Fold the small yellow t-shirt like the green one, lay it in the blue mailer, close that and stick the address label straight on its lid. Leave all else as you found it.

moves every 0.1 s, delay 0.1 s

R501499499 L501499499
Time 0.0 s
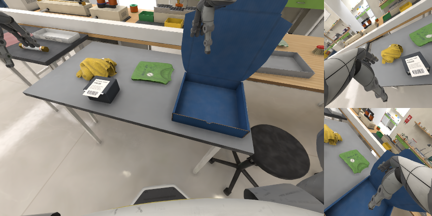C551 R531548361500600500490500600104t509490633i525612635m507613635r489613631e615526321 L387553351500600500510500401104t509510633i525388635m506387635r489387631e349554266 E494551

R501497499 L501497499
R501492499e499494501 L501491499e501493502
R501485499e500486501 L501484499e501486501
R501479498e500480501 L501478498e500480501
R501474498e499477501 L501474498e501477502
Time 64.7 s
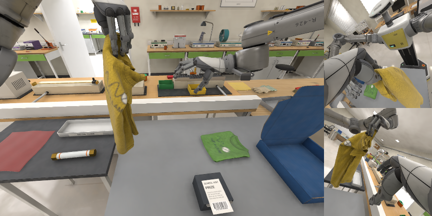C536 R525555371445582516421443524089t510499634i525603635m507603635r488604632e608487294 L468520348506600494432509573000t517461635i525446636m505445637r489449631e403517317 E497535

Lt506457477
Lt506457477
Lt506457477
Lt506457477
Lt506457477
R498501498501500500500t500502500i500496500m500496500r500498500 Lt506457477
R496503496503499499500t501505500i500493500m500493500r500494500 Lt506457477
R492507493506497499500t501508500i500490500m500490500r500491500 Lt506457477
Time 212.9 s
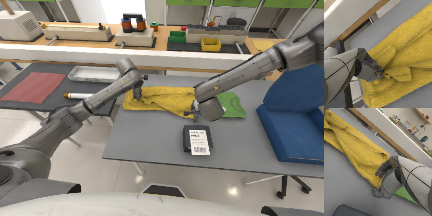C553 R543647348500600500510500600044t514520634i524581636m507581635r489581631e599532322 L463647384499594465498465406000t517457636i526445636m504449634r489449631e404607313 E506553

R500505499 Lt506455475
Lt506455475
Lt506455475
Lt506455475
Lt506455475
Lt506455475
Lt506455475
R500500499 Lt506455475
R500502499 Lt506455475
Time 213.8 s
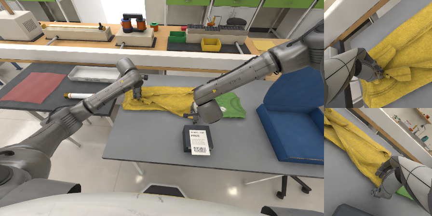C553 R543650348500600500510500600044t514520634i524581636m507581635r489581631e598534323 L463647384499594465498465406000t517457636i526445636m504449634r489449631e404607313 E506553

R500502499 Lt506455475
R501502499t500503500i500497500m500498500r500498500 Lt506455475
R501502499t501506500m500499500r500495500 Lt506455475
R500502499t501513498i500494499m500497500r500494500 Lt506455475
R500502499t500503500i500497500r500498500 Lt506455475
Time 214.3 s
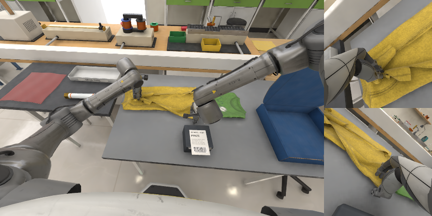C553 R543651349500600500509500600041t514523634i525579636m507580635r489579631e598534323 L463647384499594465498465406000t517457636i526445636m504449634r489449631e404607313 E506553

Rt500505499i500496499r500497500 Lt506455475
R501501499t501513496i500491498m500496499r500497500 Lt506455475
Rt500499500i500498500m500498500r500498500 Lt506455475
R500501499t499497501i500502501m500501501r500498500 Lt506455475
R500501499t500506499i500497500m500498500r500498500 Lt506455475
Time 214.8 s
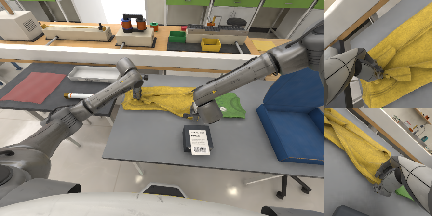C553 R543651349500600500509500600021t516536632i525571634m506575634r489574631e598535323 L463647384499594465498465406000t517457636i526445636m504449634r489449631e404607313 E506553

Rt502523493i499489497m500494499 Lt506455475
Rt504533486i499482494m500490497r500498500 Lt506455475
Rt503527487i498483494m500490497r500497500 Lt506455475
R500501499t500513494i499490497m500494499r500496500 Lt506455475
Rt499506499i499493499m500499501r500496500 Lt506455475
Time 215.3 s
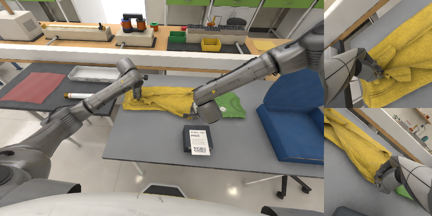C553 R543651349500600500510500600000t519551627i524564632m506567632r489571631e598535323 L463647384499594465498465406000t517457636i526445636m504449634r489449631e404607313 E506553

Rt498501501i499495500m500501502r500496500 Lt506455475
Rt498497502i500497500r500496500 Lt506455475
R500502500t498496502i500498500 Lt506455475
Rt498493503i501500500m500501501r500499500 Lt506455475
Rt498487505i501503502m500502502r500501500 Lt506455475
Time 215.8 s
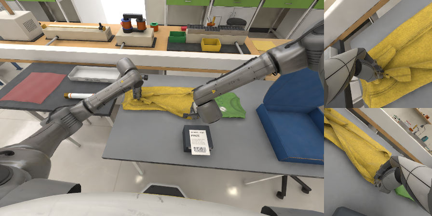C553 R543651350500600500510500600000t519548630i524563634m506565633r489565631e598535323 L463647384499594465498465406000t517457636i526445636m504449634r489449631e404607313 E506553

R501502499t498493503r500500499 Lt506455475
Rt500504499i500499500m500500501r500498500 Lt506455475
R500502500t501514496i499496499m500498500r500496500 Lt506455475
Rt501515495i499495498m500497499 Lt506455475
Rt501518492i499491497m500496499 Lt506455475
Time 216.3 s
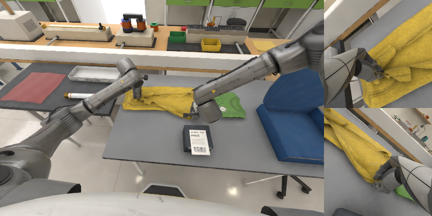C553 R543651350500600500510500600002t518545632i524561634m506564634r489563631e598535323 L463647384499594465498465406000t517457636i526445636m504449634r489449631e404607313 E506553

R501502499t502524488i498487495m500494498r500499500 Lt506455475
R501501500t503530483i498483493m500493497 Lt506455475
Rt504531482i498482492m499493497r500499500 Lt506455475
Rt504532482i498481492m499493497 Lt506455475
R500502500t504531483r500499500 Lt506455475
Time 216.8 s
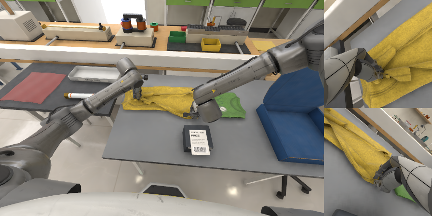C553 R543651350500600500509500600000t518548631i526561634m506560633r489561631e598534323 L463647384499594465498465406000t517457636i526445636m504449634r489449631e404607313 E506553

Rt503529484m500493497r500499500 Lt506455475
Rt503529484m500492497r500498500 Lt506455475
Rt503529484 Lt506455475
R500501499t503529484i493481492 Lt506455475
Rt503529483m500491496r500499500 Lt506455475
R501502500t503529483i494479491r500499500 Lt506455475
Rt503528483i499474489 Lt506455475
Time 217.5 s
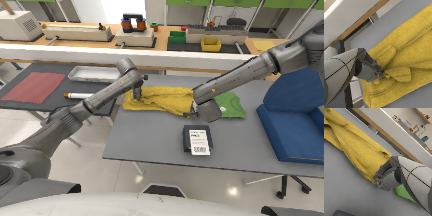C553 R543650350500600500509500600000t519552631i522565636m506559633r489558631e597534323 L463647384499594465498465406000t517457636i526445636m504449634r489449631e404607313 E506553

Rt503528483 Lt506455475
Rt503527483 Lt506455475
Rt503525484r500499500 Lt506455475
Rt503525484 Lt506455475
Rt502525485 Lt506455475
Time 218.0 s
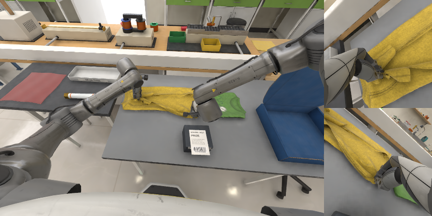C553 R543650351500600501510499600000t520555629i523565636m506559633r489557631e598534323 L463647384499594465498465406000t517457636i526445636m504449634r489449631e404607313 E506553

Rt502525485 Lt506455475
Rt502525485 Lt506455475
R500499499500500500500t502525485 Lt506455475
R500498498t502525485 Lt506455475
R500495499499499500500t502525485 Lt506455475
R500490500t502525485i498473488 Lt506455475
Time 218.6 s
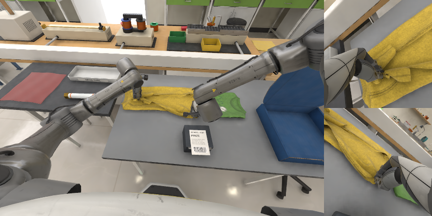C553 R543650351500600501510499600000t520555629i523565636m506559633r489557631e598534323 L463647384499594465498465406000t517457636i526445636m504449634r489449631e404607313 E506553

R500486503498498500500t502525485 Lt506455475
R501484506497498500500t503525484m500491496 Lt506455475
R501484509497498500500t502525484 Lt506455475
R501485512496498500500t502525485 Lt506455475
R500488513495498500500t502525485r500499500 Lt506455475
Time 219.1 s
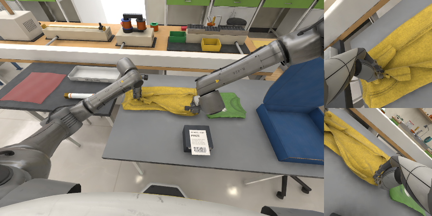C553 R544643353500600497506503600000t520556629i528564636m506559634r489557631e598526321 L463647384499594465498465406000t517457636i526445636m504449634r489449631e404607313 E506553

R500490513495498500500t503525485 Lt506455475
R500492511496499500500t503525484m500490495 Lt506455475
R500495509497499500500t503525484 Lt506455475
R501497506498499500500t503525484 Lt506455475
Rt503525484 Lt506455475
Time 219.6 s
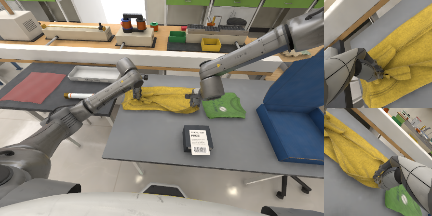C553 R543639360500599489503511599000t520556630i528563636m506559634r489556631e596520320 L463647384499594465498465406000t517457636i526445636m504449634r489449631e404607313 E506553

Rt503525484 Lt506455475
Rt503525484 Lt506455475
Rt503525484 Lt506455475
Rt503525484 Lt506455475
R500499499t503525484 Lt506455475
R500498501t503525484 Lt506455475
R501497504499500501500t503525484 Lt506455475
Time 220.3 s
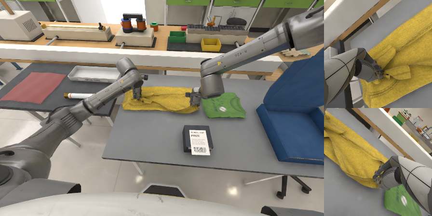C553 R544638360500599488503512599000t520556630i528563636m506559634r489556631e596519320 L463647384499594465498465406000t517457636i526445636m504449634r489449631e404607313 E506553

R502497506498500501500t503525484 Lt506455475
R503496509498500500500t503525484e495496501 Lt506455475
R502497511497499500500t503525484e493497502 Lt506455475
R502498513496499500500t503525484e494501503 Lt506455475
R503500514496500500500t503525484e497505503 Lt506455475
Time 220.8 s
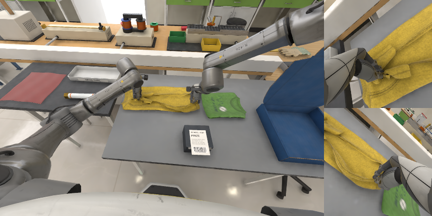C553 R544637365500599483502517599000t520556630i528563636m506559634r489556631e594517320 L463647384499594465498465406000t517457636i526445636m504449634r489449631e404607313 E506553

R503501514496500501500t503525484e499509503 Lt506455475
R503503514495500501500t503525484 Lt506455475
R503504513495500500500t503525484 Lt506455475
R502506511496500500500t503525484 Lt506455475
R501508509496500501500t503525484 Lt506455475
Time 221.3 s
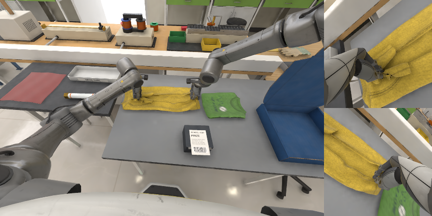C553 R546639373500596474502526596000t520556630i528564636m506559634r489556631e594522322 L463647384499594465498465406000t517457636i526445636m504449634r489449631e404607313 E506553

R501509507495500501500t503525484 Lt506455475
R501509506496500501500t503525484 Lt506455475
R501508504497500500500t503525484 Lt506455475
R501506502t503525484 Lt506455475
R500503501t503525484 Lt506455475
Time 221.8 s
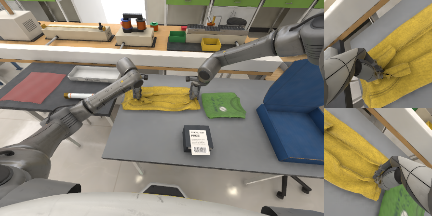C553 R546644377499594466501534594000t520556629i528563636m506559634r489556631e595531323 L463647384499594465498465406000t517457636i526445636m504449634r489449631e404607312 E506553

Rt503525484 Lt506455475
Rt503525484 Lt506455475
Rt503525484 Lt506455475
Rt503525484 Lt506455475
R500500500t503525484 Lt506455475
R500501501t503525484 L500498501t506455475
R500502502499501500500t503525484 L499497503t506455475
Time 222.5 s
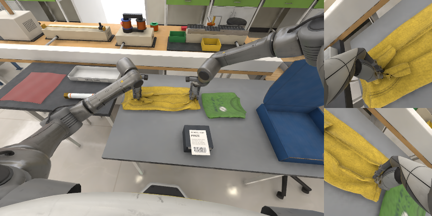C553 R546645377499594466501534594000t520556629i528563636m506559634r489556631e595532324 L463647384499594465498465406000t517457636i526445636m504449634r489449631e404607313 E506553

R501503503t503525484 L499497503t506455475
R501503503500500500500t503525484 L499497503t506455475
R501503502t503525484 L499497504t506455475
R501502502t503525484 L499497503t506455475
R501502502t503525484 L499497501t506455475
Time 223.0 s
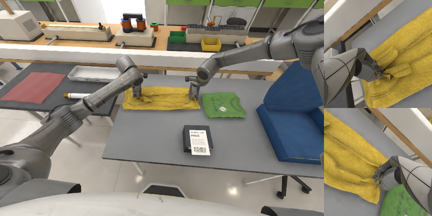C553 R546647379499594465502535594000t520556629i528563636m506559634r489556631e594535324 L463646386499594465498465406000t517457636i526445636m504448634r489449631e404606314 E506553

Rt503525484 L500498500t506455475
Rt503525484 Lt506455475
Rt503525484 L500499499t506455475
Rt503525484 Lt506455475
Rt502525484m500490495 Lt506455475
R500498499t501515491i494482492m500495497r500504501 L500498499501500500500t504466483i495516492m501504497r500495501
